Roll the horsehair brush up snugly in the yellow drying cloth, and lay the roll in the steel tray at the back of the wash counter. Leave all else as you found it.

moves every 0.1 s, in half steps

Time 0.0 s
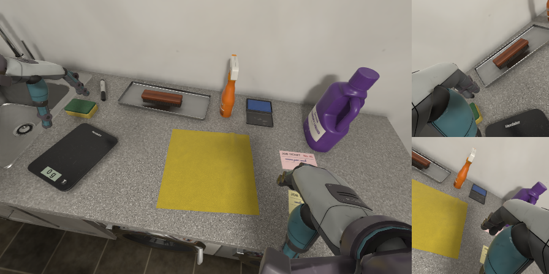C552 R540587272500600500529500596119t521486652i530630654m506630655e553579144 L404603352500600500471500404119t522514652i530370654m506370654e289588313

hold
B501498501
B502494502
B504488505
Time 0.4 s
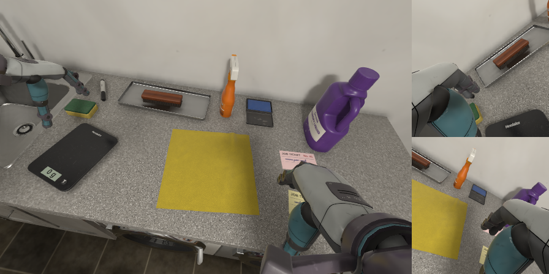C552 R541586273500600500528500596119t521486652i530630654m506630655e554579145 L405603352500600500471500404119t522514652i530370654m506370654e289588313

B506481508
B508475510
B509470511
B510467512
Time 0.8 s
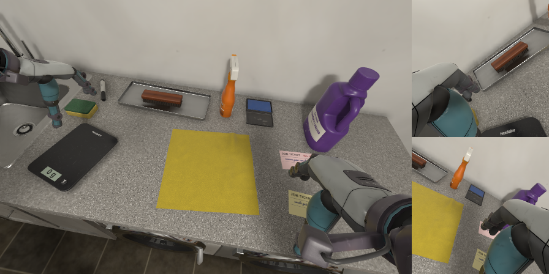C552 R550587277500600500526500597119t521486652i530630654m506630655e565579149 L411603353500600500474500403119t522514652i530370654m506370654e296588310

B511466514
B511465514
B511465514
B511466513
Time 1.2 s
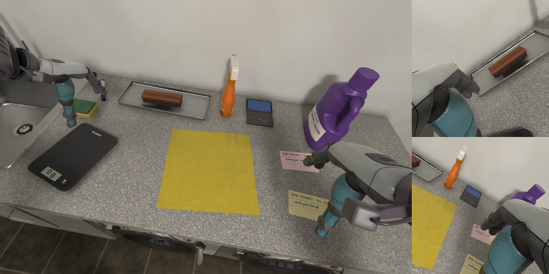C552 R561587285500600500522500598119t521486652i530630654m506630655e581579157 L419603354500600500478500402119t522514652i530370654m506370654e306588307

B510469513
B509472511
B508477509
B506483507
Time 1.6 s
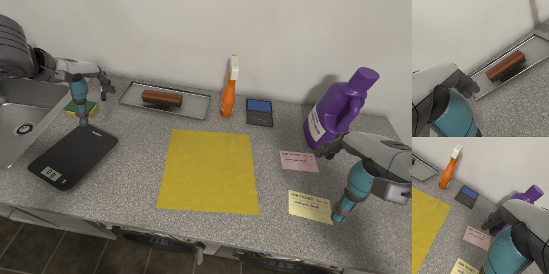C552 R569587290500600500519500598119t521486652i530630654m506630655e594579164 L426603355500600500481499402119t522514652i530370654m506370654e314588305

B503489505
hold
hold
hold
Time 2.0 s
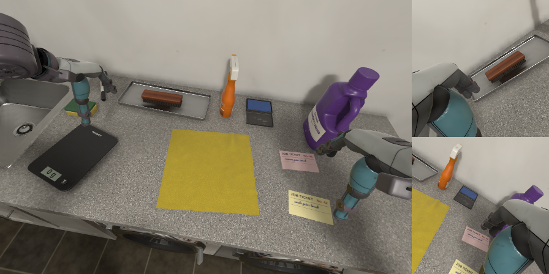C552 R570587291500600500518500598119t521486652i530630654m506630655e597579166 L426603355500600500482500402119t522514652i530370654m506370654e316588304

hold
hold
hold
hold
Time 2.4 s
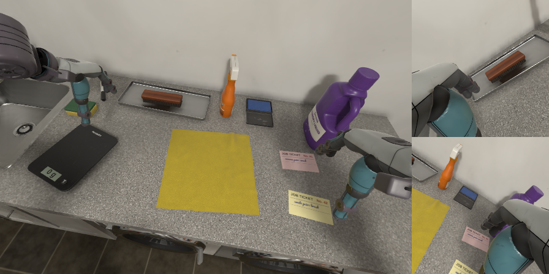C552 R570587291500600500518500598119t521486652i530630654m506630655e597579166 L426603356500600499482499402119t522514652i530370654m506370654e316588304

hold
hold
hold
hold
L510502512t500497501i500503501m500503500
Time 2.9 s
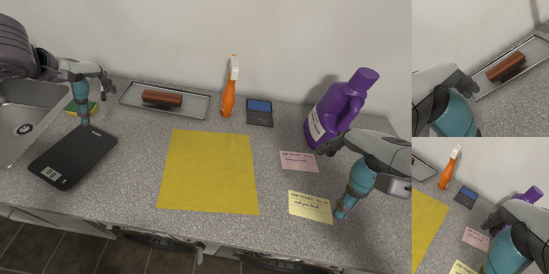C552 R570587291500600500518500598119t521486652i530630654m506630655e597579166 L426603356500600500482499402119t522514652i530370654m506370654e316588304

L520504525t500494501i500506501m500507500
L538508545500498500500t500491501i500509501m500510500
L552512564t500490500i500510500m500510500
L563514575t500490500i500510500m500510500
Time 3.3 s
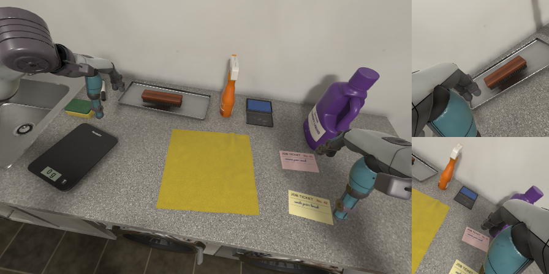C552 R570586291500600500518500598119t521486652i530630654m506630655e597579166 L433605364500600499482499402103t522504653i530381655m506380654e324589308

L567512581502498499500t499490500i500510500m500510500e572494531
L568512582t500490500i500510500m500511500
L566510583t500494500i500503500m500505500
L565514581502498499500t500495500i500504500m500505500
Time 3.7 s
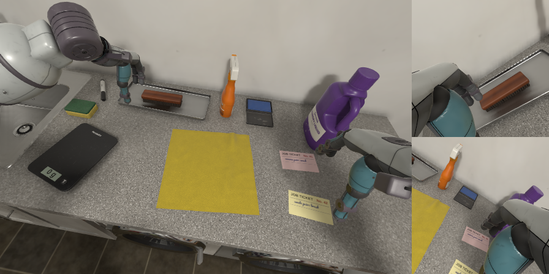C552 R570587291500600500518500598119t521486652i530630654m506630655e597579166 L447607382499600499483499401079t522492653i530392655m506392654e341588315

L563514580504496499500t500497500i500502500m500501500
L558522573t500488500i500508500m500504500e571494517
L552530564t500499500i500501500m500501500e564496513
L540542551e547510505
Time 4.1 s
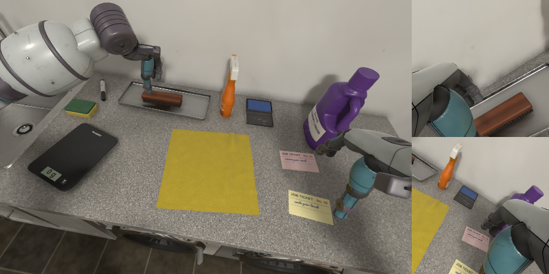C552 R570587291500600500518500598119t521486652i530630654m506630655e597579166 L459612397499600499485499401067t522484653i530397655m506395654e357586318

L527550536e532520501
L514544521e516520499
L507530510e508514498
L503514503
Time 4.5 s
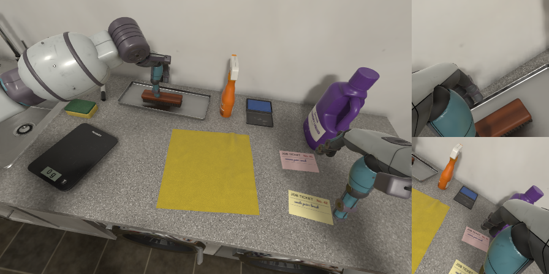C552 R570587291500600500518500598119t521486652i530630654m506630655e597579166 L463620402499600500485499401073t521489653i530395655m506395654e362590318

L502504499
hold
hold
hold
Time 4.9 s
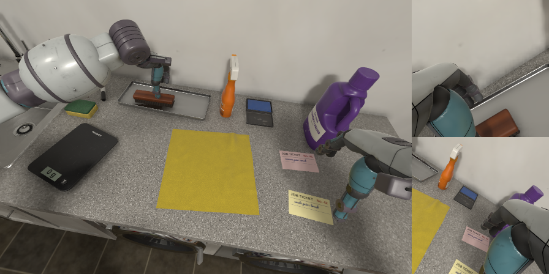C552 R570587291500600500518500598119t521486652i530630654m506630655e597579166 L464621402500600500485500401073t521489653i530395655m506395654e362590318

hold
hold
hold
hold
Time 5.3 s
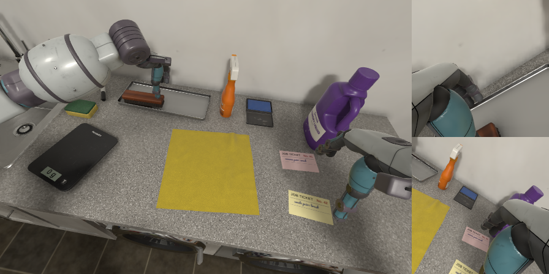C552 R570587291500600500518500598119t521486652i530630654m506630655e597579166 L464621402500600500485500401073t521489653i530395655m506395654e362590318

L492502500t500498500i500501500m500502500
L481504499m500501500
L462506497t500492500i500504500m500502500
L444510495t500499500i500502500
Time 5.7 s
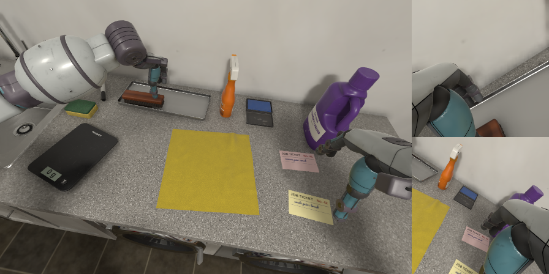C552 R570587291500600500518500598119t521486652i530630654m506630655e597579166 L460622402500600500485500401069t521486653i530397655m506396654e358591318

L438512495t500495500i500503500m500503500
L441514496t500503500i500499500m500501500e447506488
L455520496i500499500
L470528498t500499500i500502500m500502500
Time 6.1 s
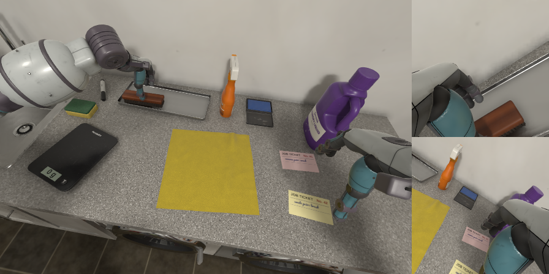C552 R570586291500600500518500598119t521486652i530630654m506630655e597579166 L447625401500600501485501401067t521485653i530398655m506398655e347593315

L487532499t500494500i500506500m500505500
L496532501t500490500i500509500m500509500
L500524500t500489500i500510500m500510500
L500516500t500490500i500511500m500511500
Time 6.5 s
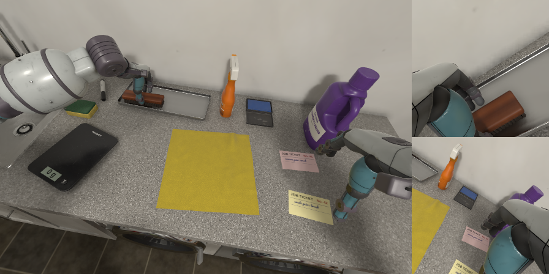C552 R570587291500600500518500598119t521486652i530630654m506630655e597579166 L446632401500600500485500401049t521476653i530407655m506407655e345597314

L500506500500498500500t500491500i500511500m500511500
Lt500502500i500502500m500501500
Lt500495499i500504499m500501499
L500500500t501487497i500508498m500502498
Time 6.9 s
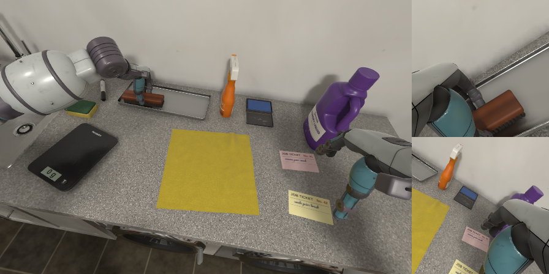C552 R570587291500600500518500598119t521486652i530630654m506630655e597579166 L446632401500600500486500401043t521475654i530412655m506411655e345597314

L500490500t502481496i500511497m500505498
L500478500t502483496
L500456500t501482496i500513497m500507498
L500442500e500468508
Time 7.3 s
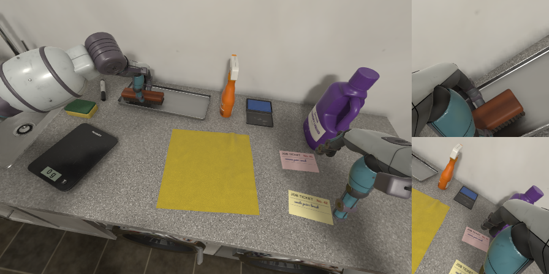C552 R570587291500600500518500598119t521486652i530630654m506630655e597579166 L446628401500600500486500401040t522473653i530412655m506411654e346595314

L500448500
L499466498
L500486500
hold
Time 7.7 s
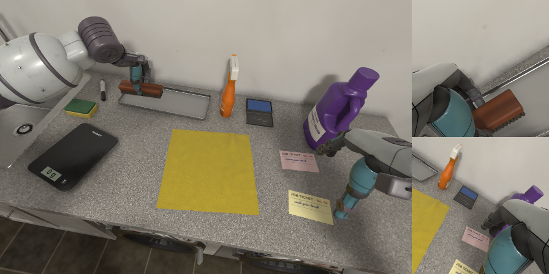C552 R570587291500600500518500598119t521486652i530630654m506630655e597579166 L446620401500600500486500401040t521473653i530412655m506412654e346591315

L500500500
hold
R500500500t500501501i500499501m500498500 L501498498
R499502504500496500500t500505501i500495501m500495500 L511500488
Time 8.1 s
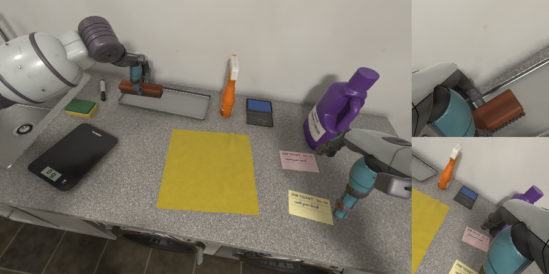C552 R570587291500600500518500598119t521487652i530628654m506629654e597579166 L446620400500600500486500401040t521473653i530412655m506412654e346591315

R496506509500488500500t500508501i500492501m500492500 L524500476
R495512518500478500500t500511501i500491500m500490500 L545502456500498500500
R493518525500470500500t500511501i500495499m500489500 L563502436e529506506
R490522530500466500500i500497498m500489500 L576504424500496500500e540506507
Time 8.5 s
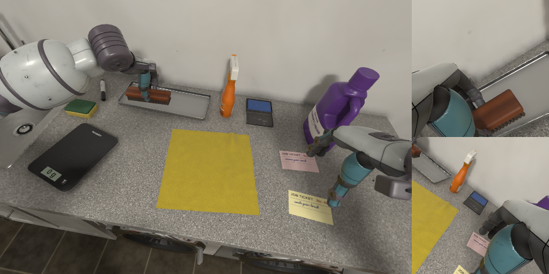C552 R569590296500600499500501600095t521501656i530616655m506616654e597575166 L457620390500600500487500401040t521473653i530412655m506412654e350592316

R489522532500464500500i500496499m500489500 L579502421e548506507
R489522532501462502500t500502498i500493499m500490500 L579502421498496501500e554506507
R489522532501460502500t500505499i500491500m500490500 L577504420e558508506
R489524532502462501500t500509500i500490500m500489500 L579504421498496501500e562508505
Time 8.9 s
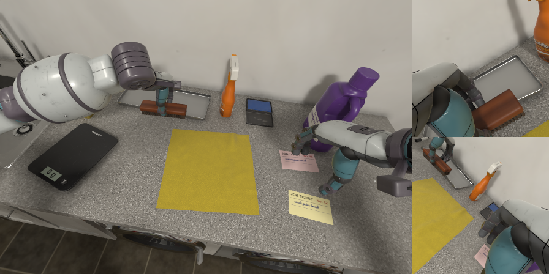C552 R566594303500600499473501596079t522506653i530607655m506603655e598560169 L473621373500600500490500401040t521473653i530412655m506412654e360594317

R489520534502462501500t500510500i500490500m500489500 L581502420500496500500e566506504
R489524532501462502500t500511500i500489500m500489500 L579504419e570506503
R489522534500462500500t500510500i500489500m500489500 L579502419501496502500e571508500
R487524533500462500500t500510500i500489500m500495500 L579502421e572486504
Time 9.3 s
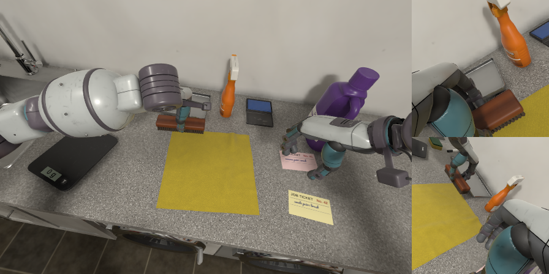C552 R564599310501600499447501585052t522518653i530593655m506589655e596542177 L490622356500600501493501400040t521473653i530412655m506412654e375596318

R487522533501462502500t500510500i500495500m500496500 L579504421498496501500e567448510
R489522534502462501500t500510500i500495500 L576506424e562442507
R489522534502462501500t500505499i500495499m500496499 L571512429498498501500e564474498
R489524532500462500500t500499500i500498500m500499500 L561526437e562508490
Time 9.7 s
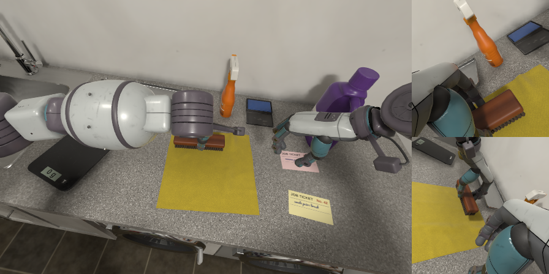C552 R562603316500600500428500569038t522528653i530587655m506586654e594534190 L504623342500600500495500400040t521473653i530412655m506412654e389587319

R489522532500462500500t500501500 L550536450e551520489
R487520535500462500500t500508499i500496500m500498500 L536540467499500498500e535522490
R487522533500462500500t501518496i500489497m500495498 L522538477t502486498i499510498m500505499
R487522533500462500500t500501500i500499500m500501500 L509528489t501495500i500503500m500502500
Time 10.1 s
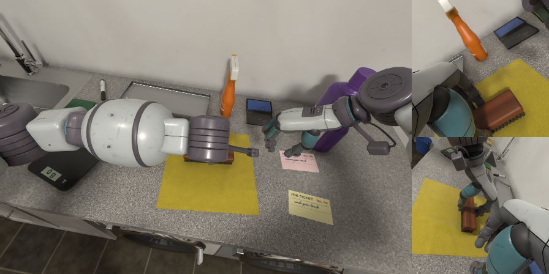C552 R559608324500600500410500543021t522539651i530579653m506582653e591532205 L513632333500600500495500400041t521473653i530412655m506412654e397592317

R489522532500464500500t500494501i500505501 L503516495500500500500t500501500i500499500m500499500
R489520532500466500500t499491502 L500506500
R490520530500468500500 Li500499500m500499500
R492516521500474500500 Lt500500499i500499500m500499500
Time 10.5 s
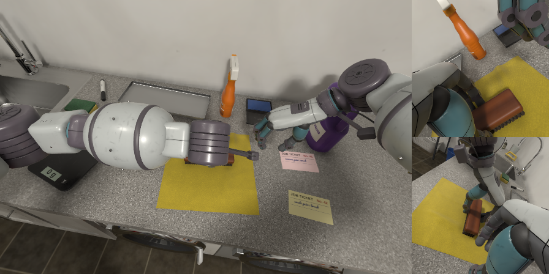C552 R556612330500600500402500520035t521530653i530586655m506586654e587533220 L513633333500600500495500400044t521475653i530410655m506410654e398593316

R494510514500484500500 Lt500502500i500497500m500497500
R498502507499492498500 Lt500507500i500493500m500493500
Lt500510500i500490500m500490500
Lt500507500i500493500m500493500
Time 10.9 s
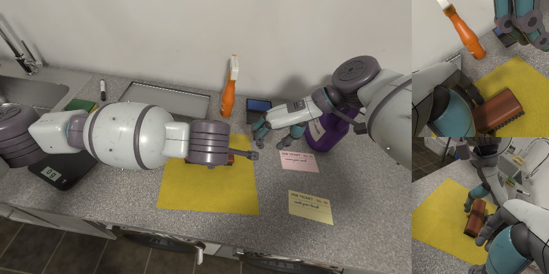C552 R556613332500600500401500514036t521530653i530586655m506586654e586533225 L513633333500600500495500400061t521483653i530402655m506402654e398593316

Lt500503500
Lm500499500
L500490500
R500502500 L498478501t500496500i500502500m500502500
R497502503 L495464506500506500500t500493500i500505500m500505500
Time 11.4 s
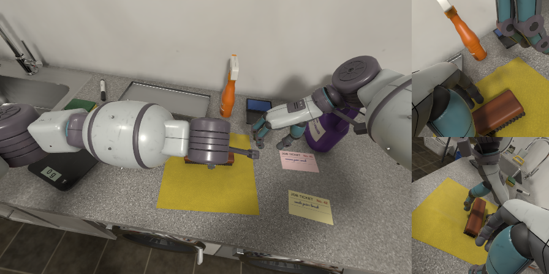C552 R556613332500600500401500515036t521530653i530586655m506586654e586533225 L513631333500600500495500400063t521484653i530401655m506400654e398592316

R495506510 L491460511500516500500t500490500i500509500m500509500
R488512522 L479466523500532500500t500489500i500510500m500510500e450470514
R482518532e490514532 L468478534500546500500t500497500i500506500m500505500
R476522540e492526536 L460486543499556498500t500498500i500505500m500505500
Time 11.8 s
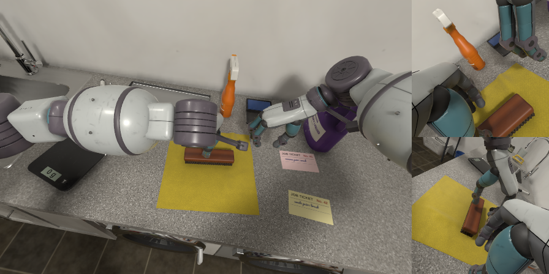C552 R554615336500600500401500515036t521530653i530586655m506586654e584534229 L509624337499600501474500403041t521473653i530411655m506411654e388587319

R477526542 L459494545499562498500t500498500
R479524542 L461496545499564498500t500497500
R478524540e484520540 L461500545498562499500t500496499i500503499
R479524542e486528537 L461506545498562499500t500499500i500500499
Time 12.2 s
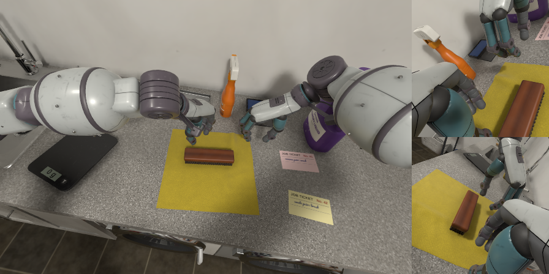C552 R549620344500600500401500515036t521530653i530586655m506586654e581538238 L501623347499600500434500425036t521471653i530414655m506414654e370587320

R479524543e484528538 L459512545499564498500i500499500
R477524544e484532538 L459520547499564498500
R477524542e484534538 L459522547499564498500
R478524540 L463522544499560498500
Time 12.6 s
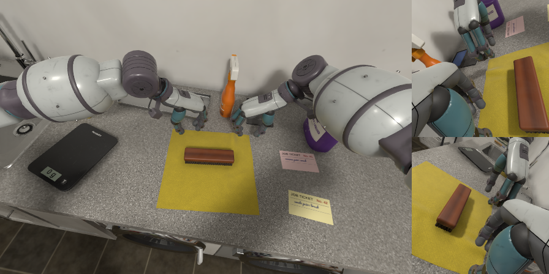C552 R544626353500600500401500515036t521530653i530586655m506586654e577545247 L493626356499600501407500462036t521471653i530413655m506414654e360588318

R481522535 L467520539498554499500
R487514527 L475516530498540501500
R492510517 L483510520500526500500
R496504507 L492504507500514500500
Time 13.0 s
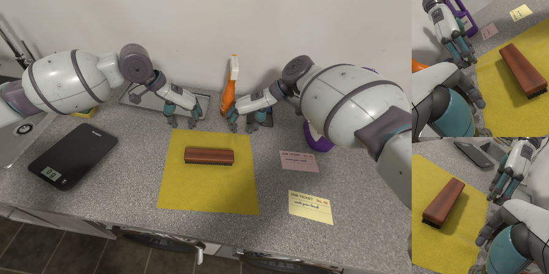C552 R541629360500600500401500515036t521530653i530586655m506586654e574548253 L487630363500600500400500492036t521471653i530413655m506414654e359591318

hold
hold
hold
R500506500 L501508502
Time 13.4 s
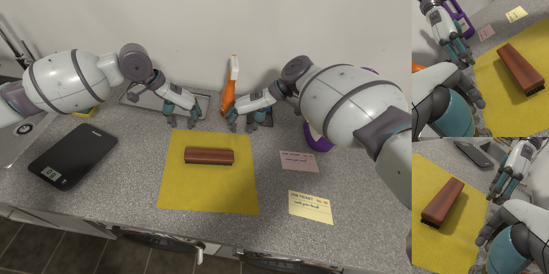C552 R541629360500600500401500515036t521530653i530586655m506586654e573548253 L487630363500600500400500494036t521471653i530413655m506414654e360592318

R500512500 L499514502
R501522502 L498524501
R501530502 L498528501
R501532502 L498530501
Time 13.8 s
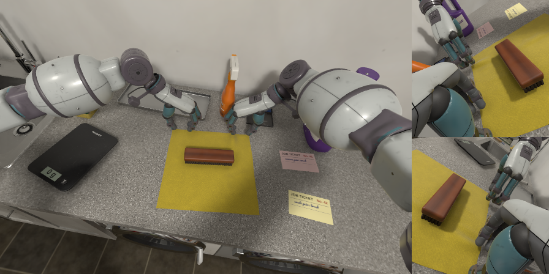C552 R541634360500600500401500515036t521530653i530586655m506586654e573550254 L486634363500600500400500494036t521471653i530413655m506414654e359594317

R502526501 L498526501e498506499
R500516500 L499518498
R499510498 L499510498
L500508500
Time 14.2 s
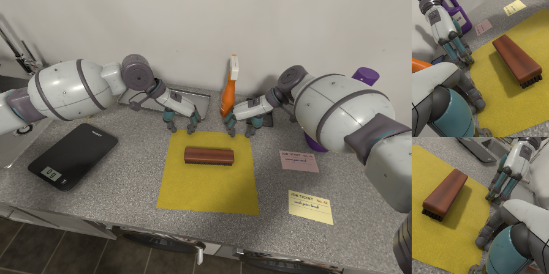C552 R541637360500600500401500515035t521530653i529585654m506586654e573551254 L486637362500600500400500494036t521471653i530413655m506414654e359595317

hold
Ri501501500 Lt501500500i500501500
Rt501500500
Rt501503500i501499500m500499500 Lt501499500i500502500m500502500
R500510500t500505500i500496500m500495500 L502508501t500496500i500505500m500505500
R498510501 L502510501m500505500
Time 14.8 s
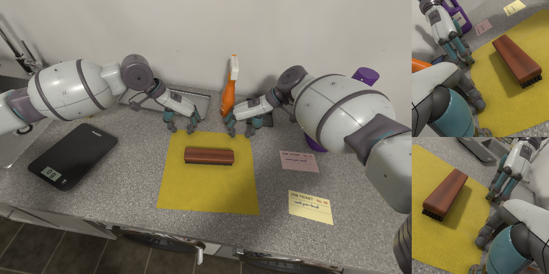C552 R541637360500600500401500515032t521531653i530584654m506584654e573552254 L486637362500600500400500494033t521470653i530415655m506416654e359595317

R496510501t500505500i500496500m500495500 L505510503t500496500i500505500m500505500
Rt500504500i500496500m500495500 L505510503t500496500i500506500m500505500
R496510501t500504500i500496500m500495500 L507510502t500496500i500506500m500505500
R494510502t500504500i500496500m500495500 L507510502t500496500i500506500m500505500
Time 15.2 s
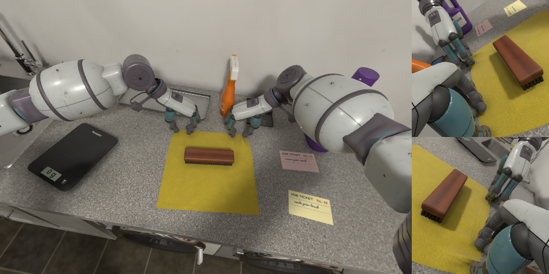C552 R540637360500600500401500515022t521536653i530580654m506577654e573551255 L487637362501600500400501494023t521465653i530421655m506423655e360595317

R494510502t501504500i500496500m500495500 L507510502t500496500i500507500m500505500
R494510502t501505500i500496500m500495500 L507510502t500496500i500506500m500505500
R492510502t501505500i500496500m500495500 L507510504t500496500i500507499m500505500
R492510502t500505500i500496500m500495500 L507510502t500496500i500507499m500505500
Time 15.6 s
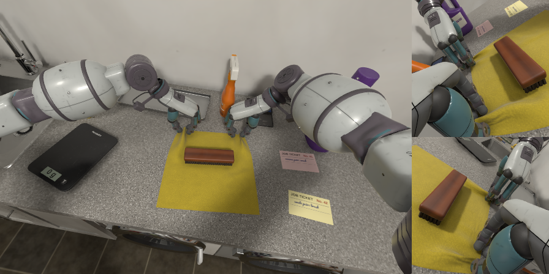C552 R538636360501600500401501515013t521540653i530575654m506571654e573551255 L489637363501600500400501494012t521461653i530428655m506429655e362595317

R494510502t500505500i500496500m500495500 L505510503t500496500i500506500m500505500
R494510502t500506500i500496500m500495500 L505510503t501495500i500505500m500505500
Rt500506500i500496500m500495500 L505510503t501495500i500506500m500505500
R497510503t500507499i500495500m500495500 L505510503t500495500i500506499m500506500
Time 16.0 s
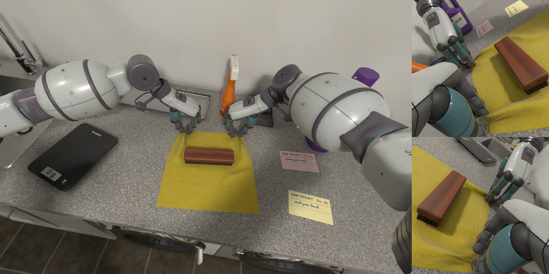C552 R537636360501600500401501515003t521544654i530570655m506565655e572551255 L490637363500600500400500494001t521456653i530435655m506435655e363595317

Rt501508499i500495500m500495500 Lt500495500i500505499
Rt501507499i500495500 Lt500494500
Rt501505500i500495500 Lt500494499i500505499m500502499
Rt500506499i500494499 Lt501485495i499512496m500505497
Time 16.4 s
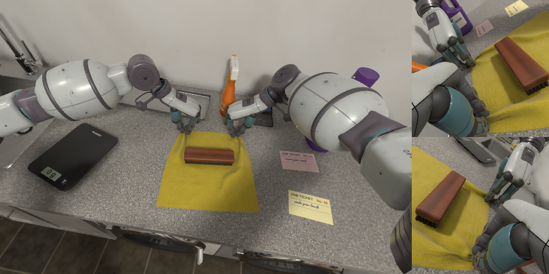C552 R537636361501600500401501515000t521550654i530566655m506561655e572551256 L490637363500600500400500494000t521455654i530436655m506439655e363595317

Rt501507498m500498499 Lt502476491i499518493m501508496
Rt502516494i499490496m500495497 Lt503472489i499519492m501508496
Rt503524490i499485493m501492495
R502508499t503525490i499484493 L501510502
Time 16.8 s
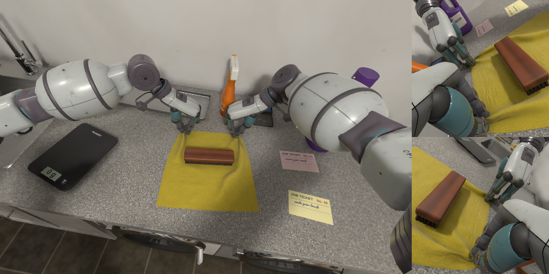C552 R537637361500600500401500515000t520553653i530564655m506560654e572551255 L490637363500600500400500494000t521454654i529437655m506442654e363595317

R503500497m501492496 L500502500
R502490493 L501490496
R501472487t504522491 L501472487t504473490
R499454482 L499454482
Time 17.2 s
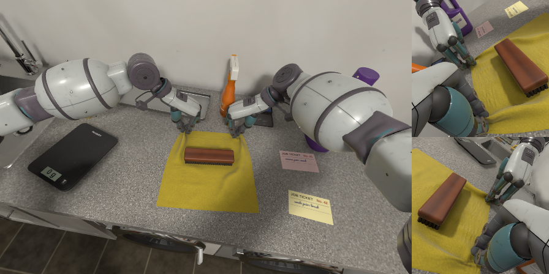C552 R537634359500600500401500515000t520554653i531564655m506560654e574549253 L491635362500600500400500494000t520454654i529437655m506442654e362594318

R499456484 L497458482
R499472488 L499472488
R501490496 L499490496e497488503
L501498502
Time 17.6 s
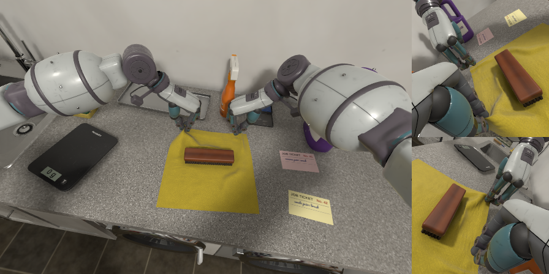C552 R537627356501600500401500515000t520554653i531564655m506560654e575546250 L490628359500600500400500494000t520454654i529437655m506442654e361591318

Rt501498501i498500500m500504500
hold
hold
Rt501501500i500498499m500501500
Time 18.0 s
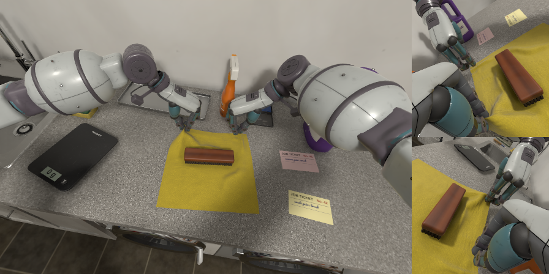C552 R537627357500600500401500515000t520552654i530565655m506564655e575546250 L490628359500600500400500494000t520454654i529437655m506442654e361591318

Rt501500499i500499499
hold
Rt501501499
Rt502503499i500497499m500499499
